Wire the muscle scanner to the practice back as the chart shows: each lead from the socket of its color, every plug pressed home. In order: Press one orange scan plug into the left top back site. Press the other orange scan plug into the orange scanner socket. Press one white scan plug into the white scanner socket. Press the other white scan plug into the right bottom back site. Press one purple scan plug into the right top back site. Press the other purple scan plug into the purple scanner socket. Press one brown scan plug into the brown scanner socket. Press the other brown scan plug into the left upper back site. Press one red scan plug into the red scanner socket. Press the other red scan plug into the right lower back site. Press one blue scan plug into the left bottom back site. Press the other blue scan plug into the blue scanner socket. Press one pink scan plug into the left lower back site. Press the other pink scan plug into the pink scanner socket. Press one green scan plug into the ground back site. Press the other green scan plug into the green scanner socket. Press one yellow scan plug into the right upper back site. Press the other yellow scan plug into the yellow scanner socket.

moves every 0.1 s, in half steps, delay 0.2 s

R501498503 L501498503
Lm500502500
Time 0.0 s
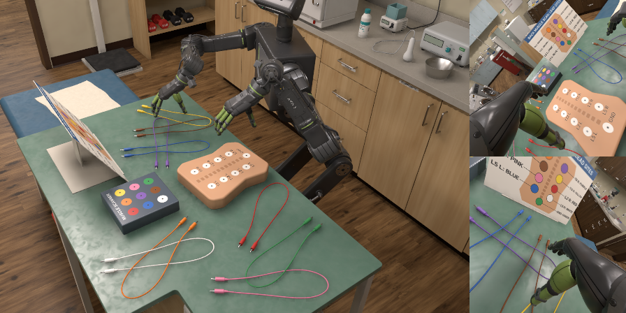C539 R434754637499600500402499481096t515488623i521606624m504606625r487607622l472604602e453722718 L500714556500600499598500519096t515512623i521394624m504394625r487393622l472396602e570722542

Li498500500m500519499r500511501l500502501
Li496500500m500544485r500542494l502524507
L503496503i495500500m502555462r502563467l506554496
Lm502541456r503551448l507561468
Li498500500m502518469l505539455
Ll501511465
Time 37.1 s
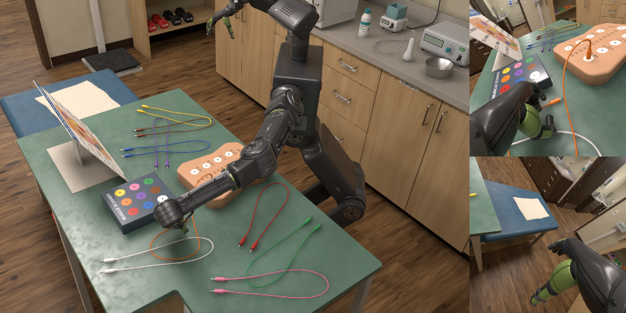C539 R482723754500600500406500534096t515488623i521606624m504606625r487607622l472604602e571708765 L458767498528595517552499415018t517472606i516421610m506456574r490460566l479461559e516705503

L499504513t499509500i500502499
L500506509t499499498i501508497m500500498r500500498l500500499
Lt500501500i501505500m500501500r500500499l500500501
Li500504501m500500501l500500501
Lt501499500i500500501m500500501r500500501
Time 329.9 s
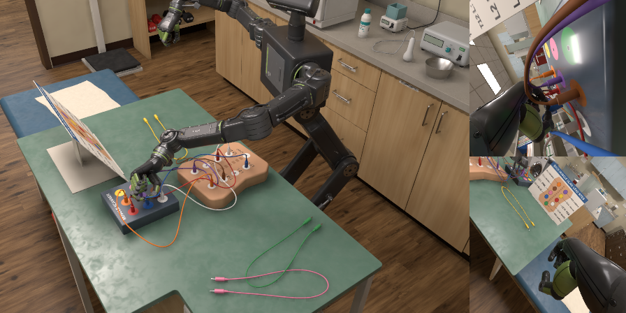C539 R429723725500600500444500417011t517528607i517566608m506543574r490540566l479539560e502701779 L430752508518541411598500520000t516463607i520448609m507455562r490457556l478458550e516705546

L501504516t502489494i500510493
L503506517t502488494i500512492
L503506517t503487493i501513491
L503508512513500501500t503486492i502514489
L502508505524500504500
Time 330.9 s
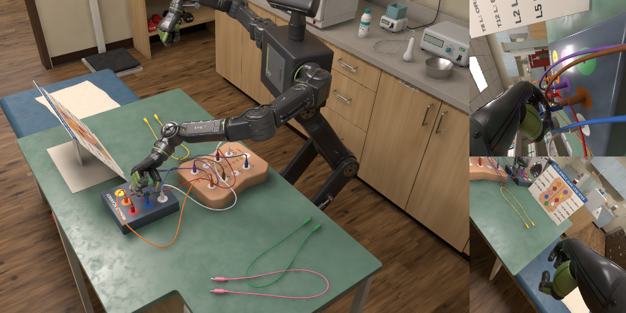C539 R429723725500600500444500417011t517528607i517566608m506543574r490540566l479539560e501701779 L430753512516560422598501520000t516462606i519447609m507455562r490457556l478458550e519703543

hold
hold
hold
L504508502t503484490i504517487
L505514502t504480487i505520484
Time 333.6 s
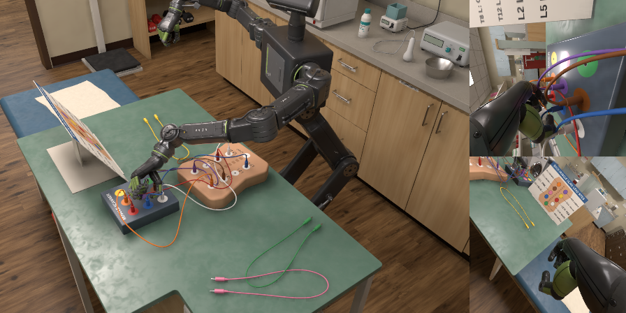C539 R429723725500600500444500417011t517528607i517566608m506543574r490540566l479539560e502701779 L430756512515568429598500520013t517472607i517433607m506456573r490460563l479461559e521703542

L504494502t500500499i500500501r500500502
L501478516t500496499i501504499m500500499r500500501
L499456526t500497500i500501500m500500501r500500501
L510428518505492502500t500496499i501506498m500500499r500500499l500500499
L526412496514482504500t500500501i500499501m500500501r500500501l500501500
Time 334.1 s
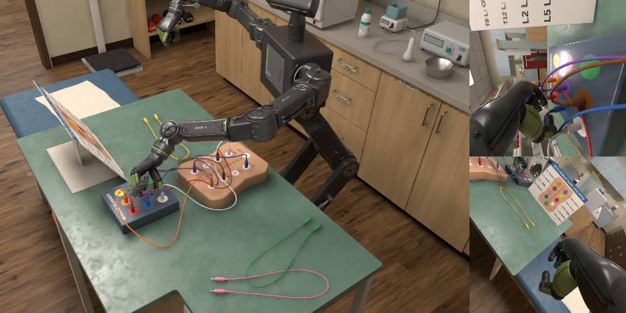C539 R429723725500600500444500417011t517528607i517566608m506543574r490540566l479539560e502701780 L430752514515568429598500520010t517471606i518436608m506456574r490460565l479461559e521702542

L549428461522476505500t500497499i500504498m500500499r500500499l500500499
L569458430524470509500t500501501i499497501m500500501r500500501l500500501e547478469
L578478415527466512500e555486466
L580488416531464514500t500502501
L579492419530462516500i500499500
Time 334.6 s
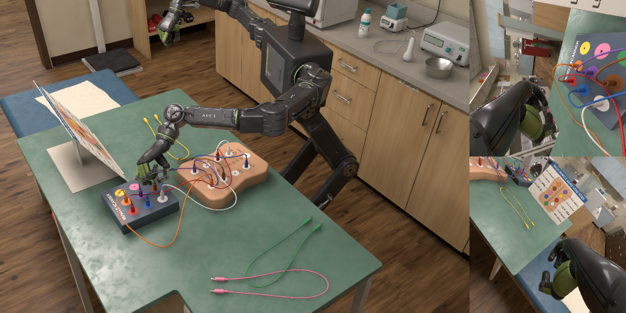C539 R429723725500600500444500417011t517528607i517566608m506543574r490540566l479539560e502701780 L442736506524580445592500540007t517469606i518437607m506457574r490460566l478461559e528695537

L575494422528460520500
L573496426525460522500
L573498428524460524500
L571500427524460524500e549506485
L573504428522462525500e550504486
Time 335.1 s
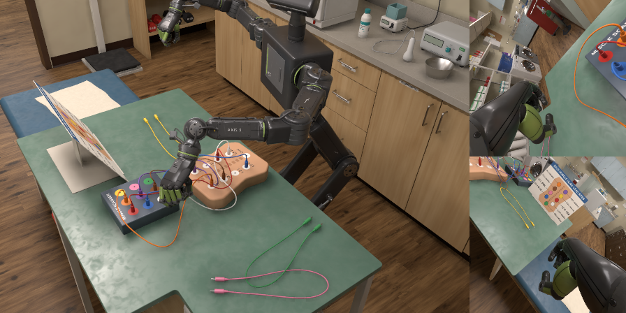C539 R429723725500600500444500417011t517528607i517566608m506543574r490540566l479539560e502701779 L463736486521595478571501571009t517470606i518435608m506456574r490460566l478461560e543696529

L573508428518462528500e552506486
L573514428516460532500
L574522428514460533500
L574536430510462531500
L562560440509466528500
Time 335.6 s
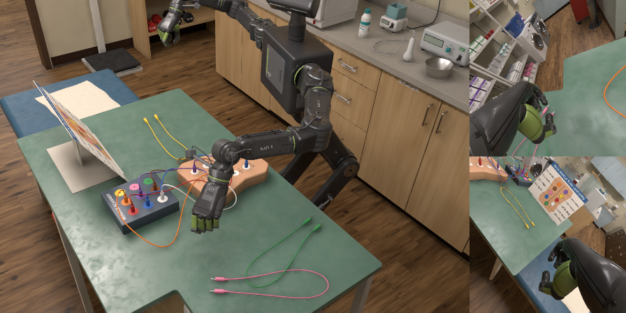C539 R429723724500600500444500417011t517528607i517566608m506543574r490540566l479539560e501701779 L481739467497600501539500592009t517470606i518435608m506456574r490460566l478461560e558698525

L547582455507468527500
L530588472503474523500
L520582485501480518500
L511566494501486512500
L507548499
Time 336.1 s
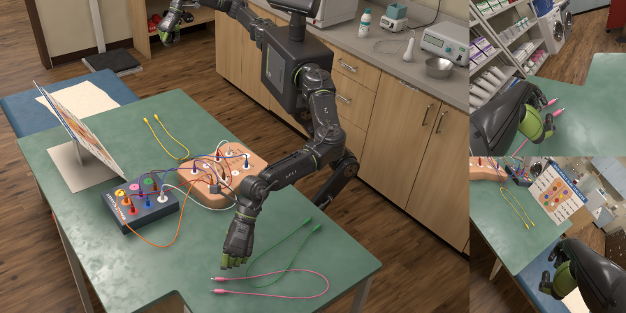C539 R429723724500600500444500417011t517528607i517566608m506543574r490540566l479539560e501701779 L494759454472596503511500599009t517470606i518435608m506456574r490460566l478461560e570706524

L504524502499498502500
hold
L502498501
hold
hold
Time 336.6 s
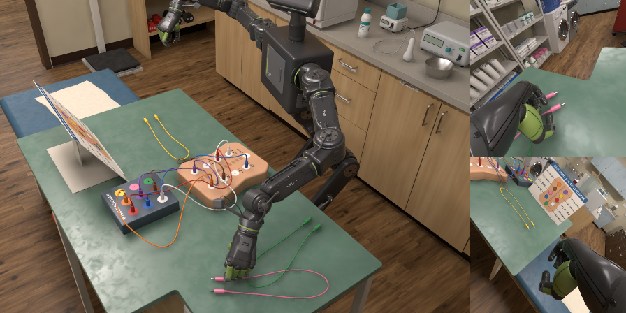C539 R429723724500600500444500417011t517528607i517566608m506543574r490540566l479539560e501701779 L495768453468595502506500600009t517470606i518435608m506456574r490460566l478461560e570709524

L503510499500496500500
L504524495499492502500
L506526492499494502500e488502501
L508522488
L505516489500498500500
L504516495
